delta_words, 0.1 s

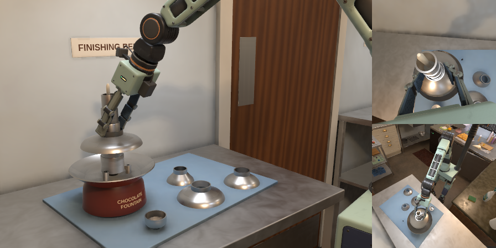R -191 213 876, -48 84 27, 49 0 87, 61. Base. Camera 444, 0 24 97, 100 1 0

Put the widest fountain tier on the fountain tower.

R left 1 down 8 tipleft 1 close 10 B500500500
